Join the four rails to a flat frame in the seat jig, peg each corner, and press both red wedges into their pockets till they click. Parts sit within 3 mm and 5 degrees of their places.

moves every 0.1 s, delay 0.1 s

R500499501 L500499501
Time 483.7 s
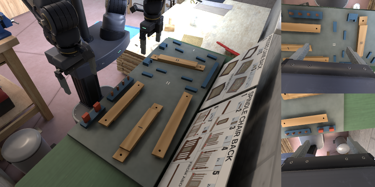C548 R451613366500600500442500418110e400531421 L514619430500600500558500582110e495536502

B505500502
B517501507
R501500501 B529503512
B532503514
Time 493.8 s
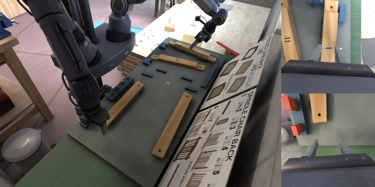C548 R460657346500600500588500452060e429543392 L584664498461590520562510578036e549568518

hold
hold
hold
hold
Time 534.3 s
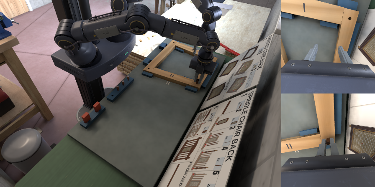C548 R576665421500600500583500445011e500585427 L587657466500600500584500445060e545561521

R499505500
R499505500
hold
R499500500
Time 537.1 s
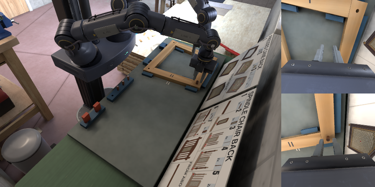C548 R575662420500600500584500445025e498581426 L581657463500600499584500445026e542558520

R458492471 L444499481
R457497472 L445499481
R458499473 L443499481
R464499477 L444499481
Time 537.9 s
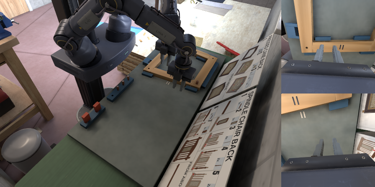C548 R546657401501600500583500445025e479557412 L536657448500600500584500445026e530548507

L445500482
L445500482
L445499482
L446500483
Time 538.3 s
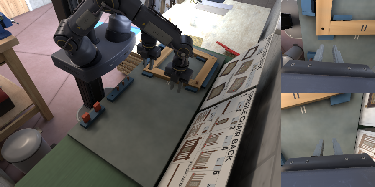C548 R543657398500600500584500445025e478556411 L513657439500600500584500445026e522546496

L449502483
L458511486e485509471
L473520492
R500500501 L487522497
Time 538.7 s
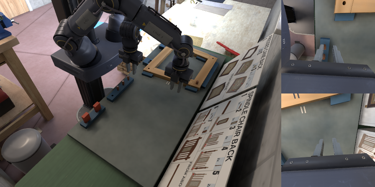C548 R543657398500600500584500445025e478556411 L491658432500600500584500445026e513547484

L495519499
L499511500
L500504501
hold
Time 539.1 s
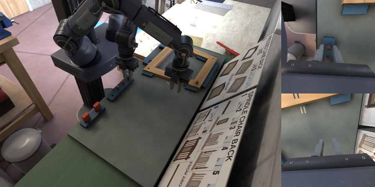C548 R543657398500600500583500445025e478556411 L486667430500600500584500445026e511551477

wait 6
R500499501 L500500501500500500474
hold
hold
hold
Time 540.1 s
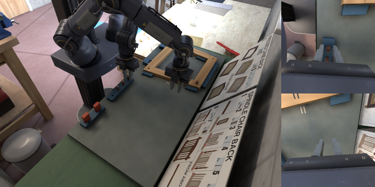C548 R543657399500600500583500445025e478556411 L486667430500600500584500445026e512551477

hold
hold
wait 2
L499495501
L499484501
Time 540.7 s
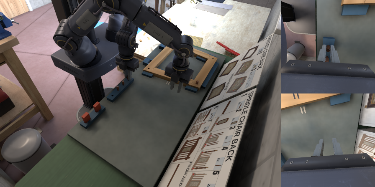C548 R543657399500600500583500445025e478556411 L486667430500600500584500445012e512551477

L506476503
L521477508
L536483514
L546491517
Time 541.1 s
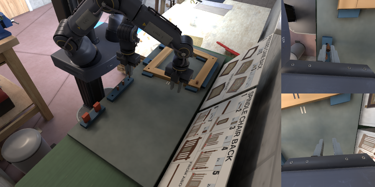C548 R543657399500600500583500445025e478556411 L490659431500600499584500445012e514547484

L551497519
L552500519
L552500519
L551499518
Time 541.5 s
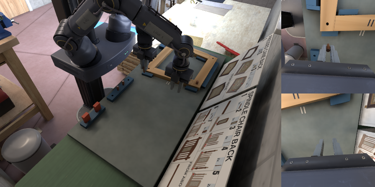C548 R544657399500600500583500445025e478556411 L508657438499600500584500445012e523546496

L551499519
L551499519
R494500502 L552500519
R482500504 L552500519
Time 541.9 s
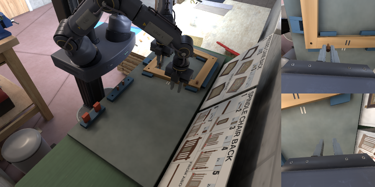C548 R543657399500600500583500445025e478556411 L532657447499600500584500445012e530548507

R469499506 L551499519
R455498508 L551499518
R447499510 L551499518
R442499511 L551499518
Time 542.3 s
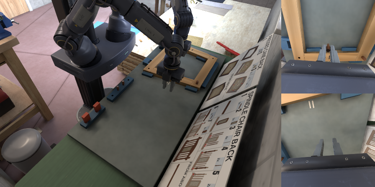C548 R532657401500600500583500445025e471549411 L554657454499600500584500445012e536551515

R443499512 L550499518
R443499511e468480506 L550500518
R442499511 L552500519
R442499511 L551500519
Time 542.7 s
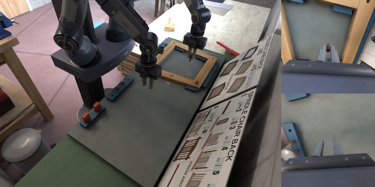C548 R511657405501600500584499445025e456539412 L573657461499600500584500445012e541557519

R442500511 L551499518
R443502511 L549499517
R450506509 L546500517
R464515507 L539501515
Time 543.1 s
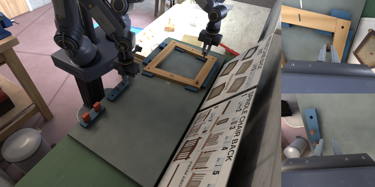C548 R485657410501600500584499445025e441533414 L597657470499600500584500445012e548566521

R479522504 L530503511
R490522502 L518507506
R496516501 L508508503
R498507500 L501504501
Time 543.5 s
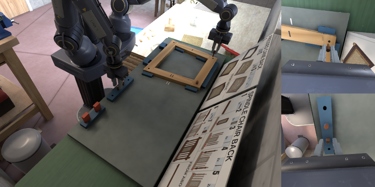C548 R474665412500600500584500445025e444534413 L611659475499600500584500445012e552574520

hold
hold
L499499500
R500500500
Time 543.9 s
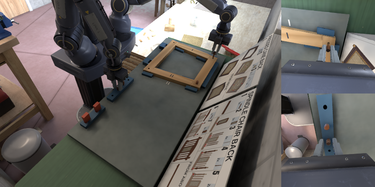C548 R474667412500600500584500445025e446535413 L611660475500600500584500445012e552574520

hold
L499499499
hold
hold
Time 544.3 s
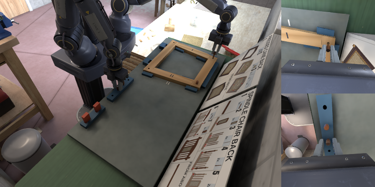C548 R474667412500600500584500445025e446535413 L611660475500600500584500445012e552575520

hold
L499500500
L499502500
L499504501
L499505501
L499505501
